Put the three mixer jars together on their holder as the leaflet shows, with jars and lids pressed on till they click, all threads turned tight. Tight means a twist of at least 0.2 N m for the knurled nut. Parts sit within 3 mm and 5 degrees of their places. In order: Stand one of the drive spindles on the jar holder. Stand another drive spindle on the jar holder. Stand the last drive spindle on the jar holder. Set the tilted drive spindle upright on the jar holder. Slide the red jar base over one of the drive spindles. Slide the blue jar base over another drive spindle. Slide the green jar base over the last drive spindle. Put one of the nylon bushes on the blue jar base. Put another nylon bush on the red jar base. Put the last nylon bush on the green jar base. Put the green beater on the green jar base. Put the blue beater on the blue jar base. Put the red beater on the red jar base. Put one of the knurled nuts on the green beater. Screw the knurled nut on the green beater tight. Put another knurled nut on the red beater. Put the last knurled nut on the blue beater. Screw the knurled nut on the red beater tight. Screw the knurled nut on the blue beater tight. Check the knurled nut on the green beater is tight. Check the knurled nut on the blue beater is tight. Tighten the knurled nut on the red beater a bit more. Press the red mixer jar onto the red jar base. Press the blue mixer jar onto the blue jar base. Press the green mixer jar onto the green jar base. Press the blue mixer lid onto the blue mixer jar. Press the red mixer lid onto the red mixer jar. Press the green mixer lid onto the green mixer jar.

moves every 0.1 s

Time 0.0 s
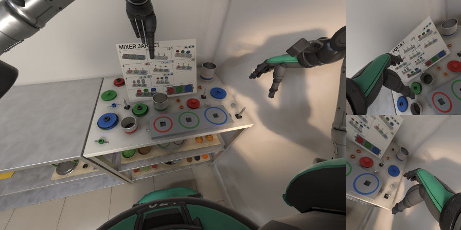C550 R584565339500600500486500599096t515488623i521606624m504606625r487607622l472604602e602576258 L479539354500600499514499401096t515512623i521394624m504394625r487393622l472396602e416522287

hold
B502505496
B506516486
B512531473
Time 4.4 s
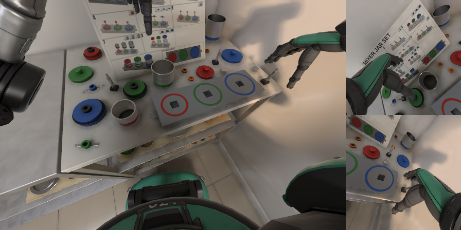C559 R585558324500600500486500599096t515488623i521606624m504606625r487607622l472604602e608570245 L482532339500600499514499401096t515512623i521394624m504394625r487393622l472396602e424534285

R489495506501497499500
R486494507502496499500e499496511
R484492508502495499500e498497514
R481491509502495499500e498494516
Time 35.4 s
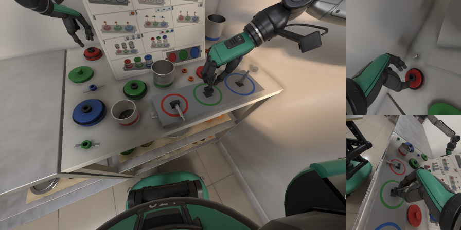C559 R532565317497600499401497487004t515536624i524554625m506556626r490542557l478541552e616515264 L406569379500600500476500403039t515480625i524427626m506427625r490459566l479461560e397529273

R501503499500496502500r500499503l501499503
R502503499500496502500t500503499
R502503500500496501500t500507498i499497499m500496498
R501503500500496501500t501511496i499495498m499494497r500501499l500501499
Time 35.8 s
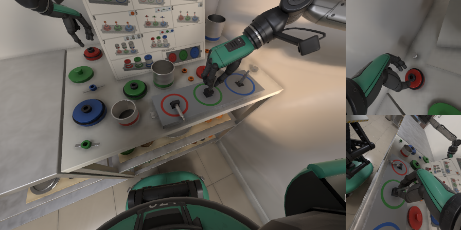C559 R533566317495600499402495482005t515535624i523555625m507555625r490541560l479540555e616516264 L406569379500600500476500403039t515480625i524427626m506427625r490459566l479461560e397529273

R500503500t501512496i499494498r500501498l500501498
R500501500500499501500r500501497
Rt501514496i498493498m500493497l500501498
Rt501514495i498492497m500492496r500501498
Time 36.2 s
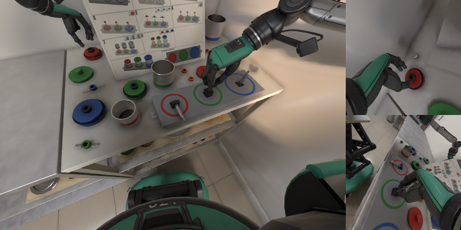C559 R533567317494600499402494480003t515537624i523554625m506555625r490543557l478542552e615516265 L406569379500600500476500403039t515480625i524427626m506427625r490459566l479461560e397529273

hold
R500500499t500510496i499494497m500494497l500500499
R500501499499500500500t500509497i499495498m500495498
R501502499
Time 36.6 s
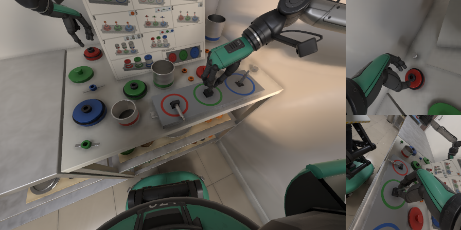C559 R533567317494600498402494480003t515536624i524554625m506555625r490543556l478542551e615516265 L406569379500600500476500403039t515480625i524427626m506427625r490459566l479461560e397529273

R501504500t500512496i499494498m499494497
R500505500
R500506500
R500506500t501511497i498495498
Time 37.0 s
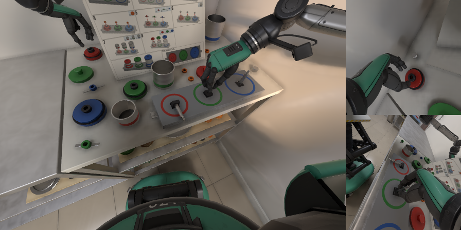C559 R533569317494600498402494480002t515537624i524553625m506555625r490543556l478542551e615517265 L406569379500600500476500403039t515480625i524427626m506427625r490459566l479461560e397529273

R500506500
R500504500
Rt501510497
R500500499t500509497i499496498m500495497
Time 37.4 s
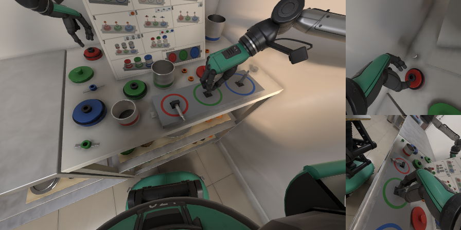C559 R533571317494600498402494480003t515537624i523554625m506555625r490543556l478542551e615517265 L406569379500600500476500403039t515480625i524427626m506427625r490459566l479461560e397529273

Rt500508498i499496499m500495498
Rt500507498m500496498
R500500500500499500500t500504499i499498499m500498499 L502497494
R500500500500498500500t500500499i500500499m500499500 L505492483500502500500
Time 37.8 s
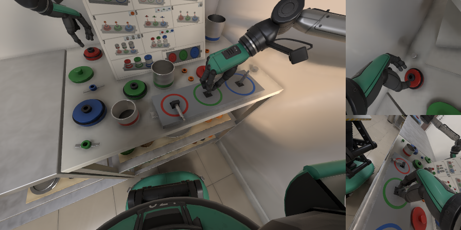C559 R533571317494600498402494479004t515537624i524554625m506555625r490543556l478542551e615517265 L407568377500600500475500403039t515480625i524427626m506427625r490459566l479461560e396529272

R500500500500498500500t500499500i500501500m500501500 L509487469500506500500
Rt500498500i500501500m500502500 L514482455501510499500
Rt500498500i500502500m500502500 L517479445501513499500
Rt500497500i500503500m500503500 L518478441500515499500
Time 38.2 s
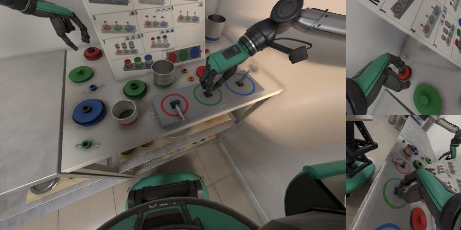C559 R533571317494600498403494477008t515534624i524556625m506558625r490543556l478542551e615517266 L413560358500600502461502408039t515480625i524427626m506427625r490459566l479461560e383530258

R500492499t500492500i500510500m500509500r500498503l500499503 L522478441499516499500e477494463
R500479500t500494500r500499503 L527481443499517498500e481493465
R501468500r500498506l501498506e500491498 L534484446500515499500
R502462501m501502500r500499504l501499503e498489498 L541488450501510500500
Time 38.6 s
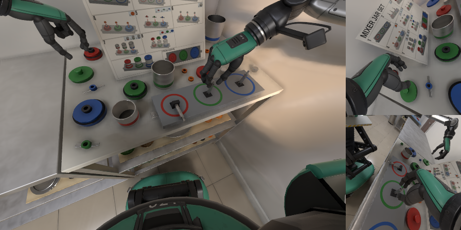C559 R533564317494600498403494477023t515528624i524565625m506566625r490542560l478540554e615516265 L422554337501600503444502417039t515480625i524427626m506427625r490459566l479461560e375527243

R507467505500499499500r500500504l500500503e498490500 L549491456503509504500
R515483512500499498500r500500502l500500502e497495503 L555498462505510508500
R525495522501500497500r500500502e498497502 L559502470507512511500
R533503530501500497500r500500502 L561505474509512512500
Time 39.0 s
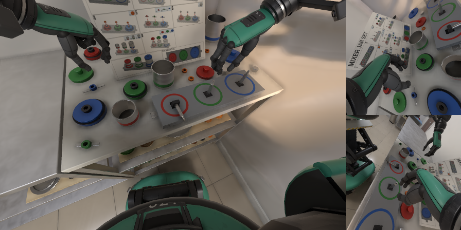C559 R539555322496600499403496477024t515528624i524566625m507566625r490541564l478540558e614512266 L444552321491599511433502426039t515480625i524427626m506427625r490459566l479461560e374526242

R533506529501500497500r500500502l501500501 L562507476510512512500
R527505522r500499501 L562507477511512511500
R517503514501500498500 L561508478512512511500
R507502506l500499501 L560508477512512510500
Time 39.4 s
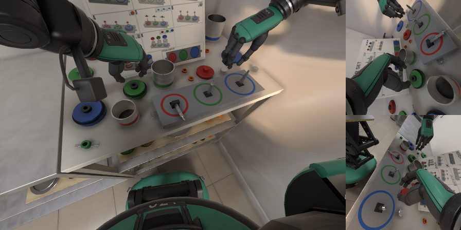C559 R551557332500600500403500477024t515528624i524566625m507566625r490540566l479540559e613513268 L473555311477592533419501441039t515480625i524427626m506427625r490459566l479461560e382526257

L560508477512512509500e540497546
L560508477513512509500e546495545
L554511479513511508500e548496539
L545515483511510506500
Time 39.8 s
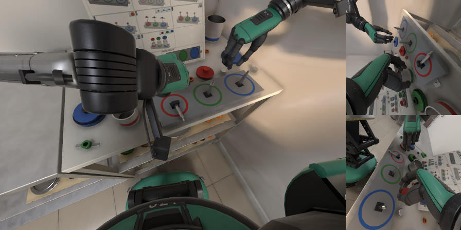C559 R551558332500600500403500477024t515528624i524566625m507566625r490540566l479539560e613513268 L496559303473581553411500455039t515480625i524427626m506427625r490459566l479461560e401525276

L531520488508508504500
L517523493504504502500
L506519497502502501500
L501509499
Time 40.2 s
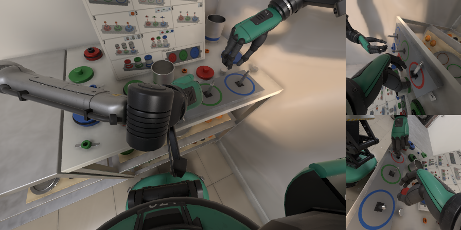C559 R551558332500600500403500477024t515528624i524566625m507566625r490540566l479539560e613513268 L503567301474576559408500460039t515480625i524427626m506427625r490459566l479461560e410529281

hold
hold
Lt500501499i499498500
Lt500508501i498490502m500509495
Lt500519501i495479501m499525477
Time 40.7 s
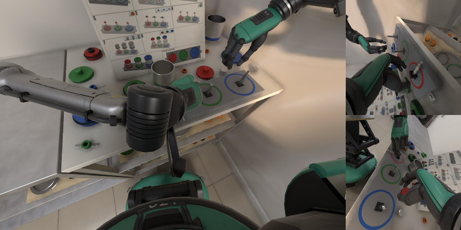C559 R551558332500600500403500477024t515528624i524566625m507566625r490540566l479539560e613513268 L503567301474576559408500460041t515482625i523423626m506429624r490459566l479461560e410529281

Lt500526499i493474498m500526462
Lt500523497i494479496m501517460
Li496489497m501505475
Lm500501489
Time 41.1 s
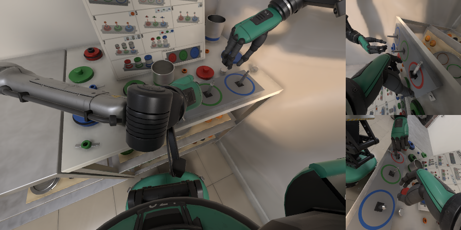C559 R551558332500600500403500477024t515528624i524566625m507566625r490540566l479539560e613513268 L503567301474576559408500460070t515510623i516395624m506456579r490459566l479461560e410529281

Lm500501495
hold
hold
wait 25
L500501500t500491502i500510502
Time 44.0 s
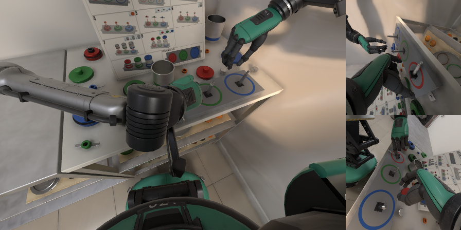C559 R551558332500600500403500477024t515528624i524566625m507566625r490540566l479539560e613513268 L503567301474576559408500460071t515512623i515395624m506457574r490459566l479461560e410529281

L500502500t500485501i500515501
L500503500t500485499i500515497
L500504500t500489494i500512490
L500504499t501490487i501512483
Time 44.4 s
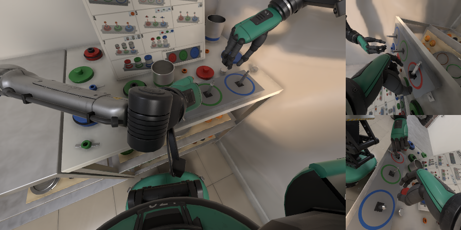C559 R551558332500600500403500477024t515528624i524566625m507566625r490540566l479539560e613513268 L503568301474576559408500460044t515495622i515414621m506457574r490459566l479461560e410530281

L501504499t501490485i501511487
L501505499t501491488i501510493
L500506500t501488494i501510499
L500506500499500499500t501490498i501505500
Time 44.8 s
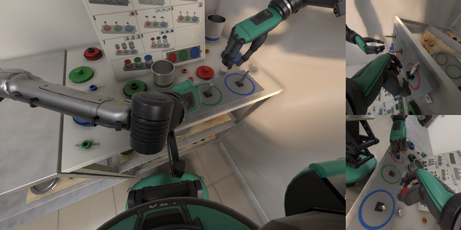C559 R551558332500600500403500477024t515528624i524566625m507566625r490540566l479539560e613513268 L503570300474576559408500460024t516481607i517429608m506457574r490459566l479461560e410531281

L500506499t500496500i500504500
L500506499500500500500
L500506499t500501500
L500506500t500498500
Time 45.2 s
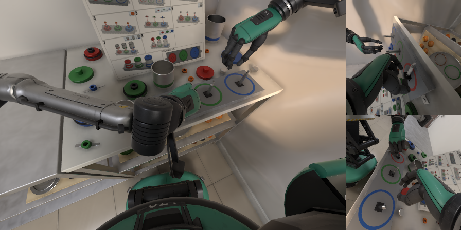C559 R551558332500600500403500477024t515528624i524566625m507566625r490540566l479539560e613513268 L503573300475577559408500460018t516477607i517432608m506457574r490459566l479461560e410533280

L500506500t500499499
L500505500t500498499i500503499m500499499r500500499l500500499e500499500
L500504500i500500499m500499500l500499500
L500503500t500498500i500502499
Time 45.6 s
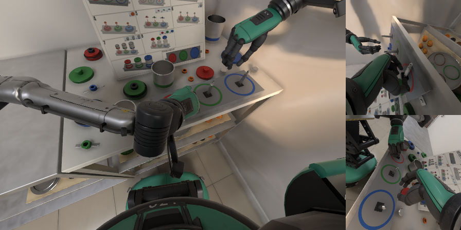C559 R551558332500600500403500477024t515528624i524566625m507566625r490540566l479539560e613513268 L503576300474577559408500460015t517475606i517433607m506456573r490459566l479461559e410533280

L500504500t501499500i500499500m500500501l500500501
L500503500
L500503499r500500501
L500502499
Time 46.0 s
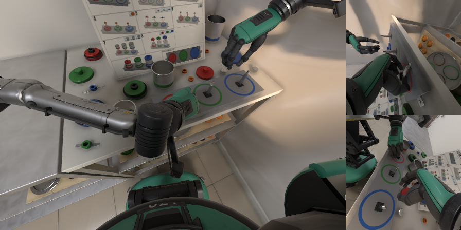C559 R551558332500600500403500477024t515528624i524566625m507566625r490540566l479539560e613513268 L503577300474577559408500460014t517474606i517433607m506456574r490459566l479461560e410534280

L500502499
L500501500
hold
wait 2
L500500500
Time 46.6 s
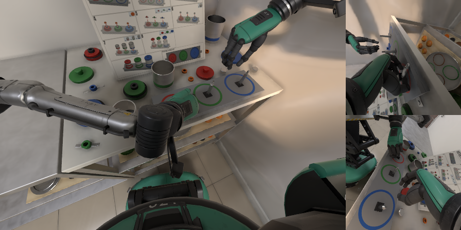C559 R551558332500600500403500477024t515528624i524566625m507566625r490540566l479539560e613513268 L503578300474577559408500460014t517474606i517433607m506456574r490459566l479461560e410534280

L500502500
L500504500
L500505499
L500500500
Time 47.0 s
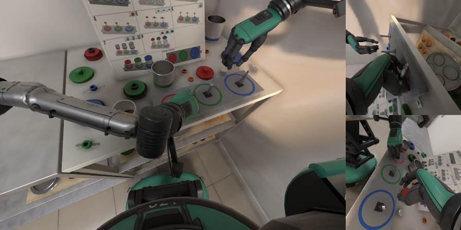C559 R551558332500600500403500477024t515528624i524566625m507566625r490540566l479539560e613513268 L503579301475577559408500460014t517474606i517433607m506456574r490459566l479461560e410535280

L500499500t500500501i500500501
hold
hold
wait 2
L500500499t500498500i500502500
